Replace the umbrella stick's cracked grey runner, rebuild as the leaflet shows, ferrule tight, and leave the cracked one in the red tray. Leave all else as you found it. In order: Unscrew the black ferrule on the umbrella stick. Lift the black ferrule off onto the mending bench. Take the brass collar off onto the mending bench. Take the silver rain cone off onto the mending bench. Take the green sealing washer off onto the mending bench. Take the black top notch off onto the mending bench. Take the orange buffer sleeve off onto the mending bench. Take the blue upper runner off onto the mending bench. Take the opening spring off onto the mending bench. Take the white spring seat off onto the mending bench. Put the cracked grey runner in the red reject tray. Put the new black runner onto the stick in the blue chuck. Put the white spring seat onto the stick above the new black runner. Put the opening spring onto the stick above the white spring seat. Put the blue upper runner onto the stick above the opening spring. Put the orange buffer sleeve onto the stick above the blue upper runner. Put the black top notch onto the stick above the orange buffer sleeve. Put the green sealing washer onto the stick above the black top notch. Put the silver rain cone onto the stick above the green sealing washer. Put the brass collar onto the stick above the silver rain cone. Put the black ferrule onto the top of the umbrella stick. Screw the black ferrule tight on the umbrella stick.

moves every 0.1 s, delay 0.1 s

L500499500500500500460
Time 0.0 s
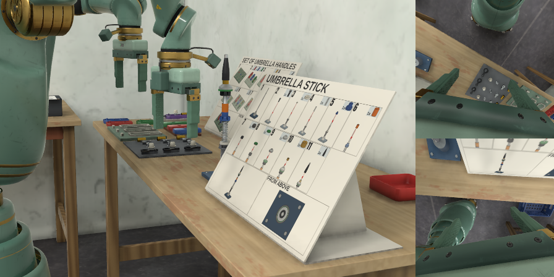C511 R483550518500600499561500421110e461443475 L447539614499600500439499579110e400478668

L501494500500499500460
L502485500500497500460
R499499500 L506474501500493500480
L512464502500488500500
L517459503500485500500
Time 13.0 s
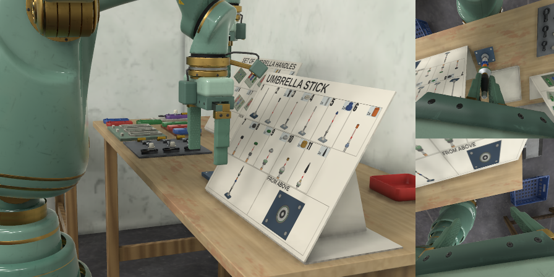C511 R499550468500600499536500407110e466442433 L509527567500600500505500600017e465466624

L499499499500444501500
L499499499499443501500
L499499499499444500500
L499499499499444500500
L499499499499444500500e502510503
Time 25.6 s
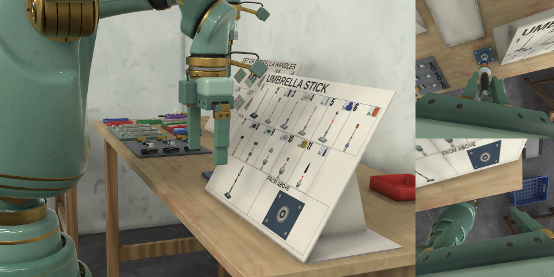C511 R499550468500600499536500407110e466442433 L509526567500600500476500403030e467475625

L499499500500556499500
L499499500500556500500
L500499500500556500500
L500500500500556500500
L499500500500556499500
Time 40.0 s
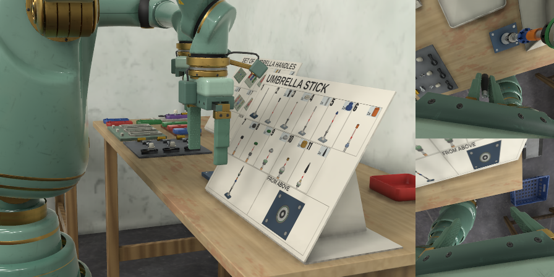C511 R499550468500600499536500407110e466442433 L488550586500600500475500403017e455487650

L494528505500518499500
L494528505500518500500
L495528505500518500500
L496528504500518500500
L496529503500518500500
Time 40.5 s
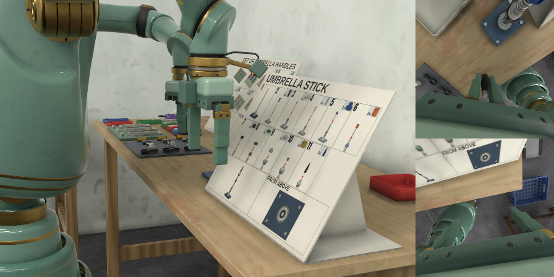C511 R499550468500600499536500407110e466442433 L485565589500600500444500417017e453494652

L496530503500516499500
L497531502500513499500
L498529502500508500500
L498525501
L499519500
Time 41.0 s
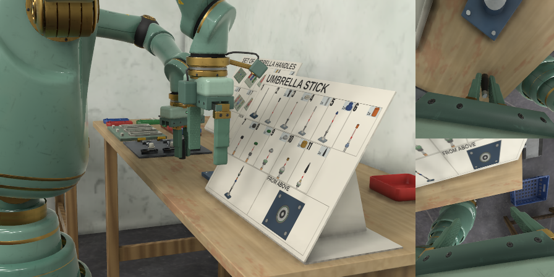C511 R499550468500600499536500407110e466442433 L483581590500600500425500434017e453501651

L499513500
L500507500
hold
hold
hold
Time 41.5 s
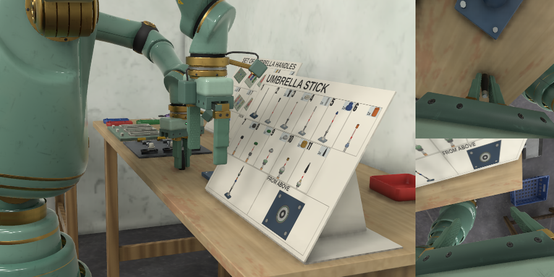C511 R499550468500600499536500407110e466442433 L483587590500600500425500434017e452505650

L500502500500500500516
hold
hold
hold
L499493500
L500484500
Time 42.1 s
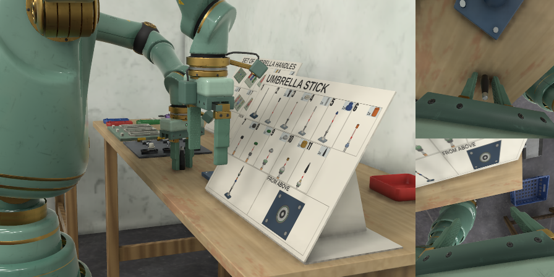C511 R499550468500600499536500407110e466442433 L483587590500600500425500434033e453505650

L500470499
L501457498
L501452498500502500500
L502455498500506500500
L503461497500511500500
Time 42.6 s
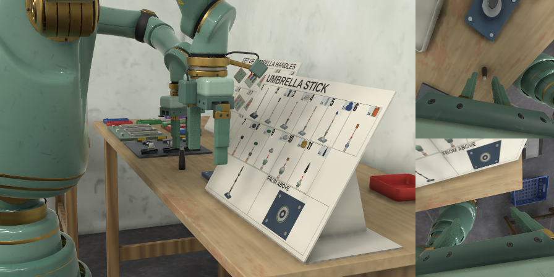C511 R499550468500600499536500407110e466442433 L483571590500600500424500435033e453495652

L503467497500515500500
L502470497500518501500
L503472497501519501500
L504472496501519500500
L504472495500519500500
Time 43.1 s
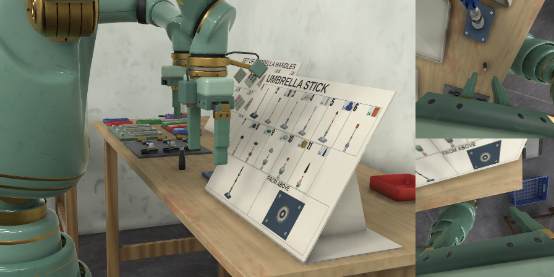C511 R499550468500600499536500407110e466442433 L485553588500600500409500458033e453482652

L505472495500519500500
L506473495500519500500
L507473493500519500500
L507473492500519500500
L508474492500519500500
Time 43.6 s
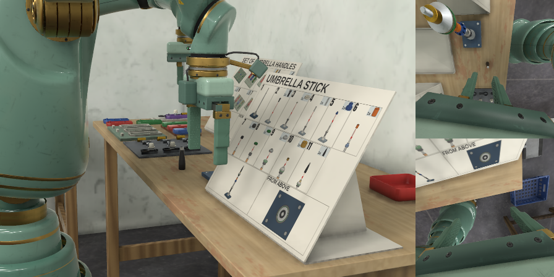C511 R499550468500600499536500407110e466442433 L488538585500600500400500492033e454472648

L510475491500518500500
L511476490500519500500
L512478488500519500500
L514480486500519500500
L517483485500519500500
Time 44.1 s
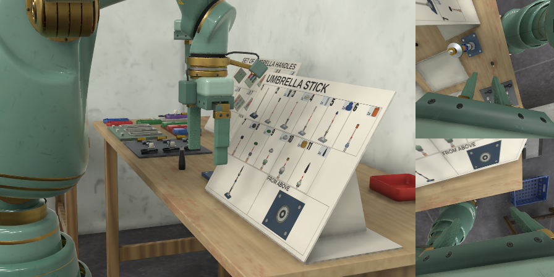C511 R499550468500600499536500407110e466442433 L494526580500600500404500527033e455463641

L519488483500518499500
L522494481500516499500
L523500479500512500500
L522506479500506500500
L517512484
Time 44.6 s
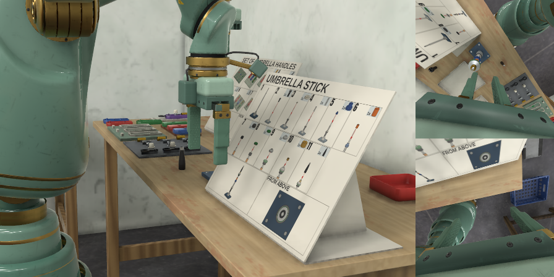C511 R499550468500600499536500407110e466442433 L505521571499600500416500554033e461461628

L508517493
L501518499
L499515501
L500509500
L500504500
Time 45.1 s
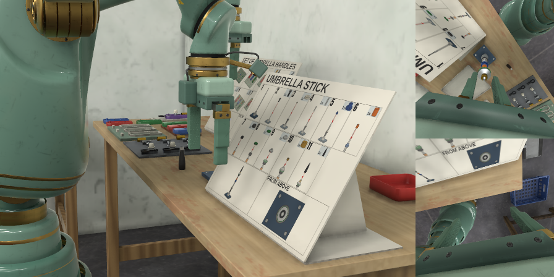C511 R499550468500600499536500407110e466442433 L509528567500600500417500556033e465466624

hold
hold
hold
L499499500500500500476
hold
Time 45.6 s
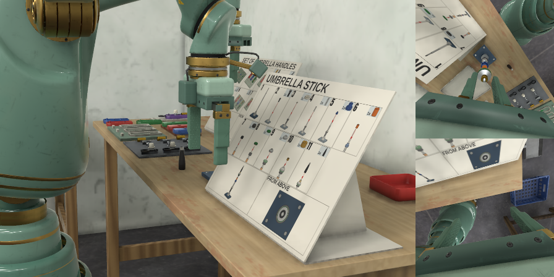C511 R499550468500600499536500407110e466442433 L509529567500600500417500556033e465466624

hold
L499500500
L499497500
L500491500
L500484500
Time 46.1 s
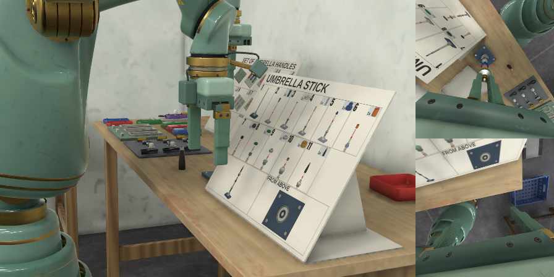C511 R499550468500600499536500407110e466442433 L509529567500600500417500556014e465466624

L499480500
L492482503
L482488508
L472501513
L466517516
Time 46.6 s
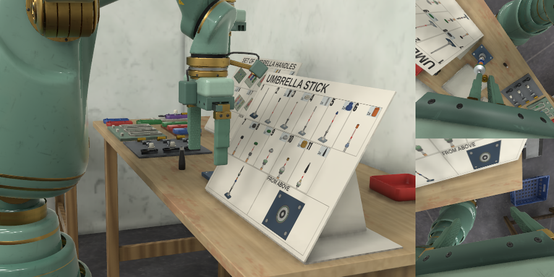C511 R499550468500600500536500407110e466442433 L505521569500600500417500556014e462461626

L466531515e493518530
L471540513
L476545510
L480548508
L484549507
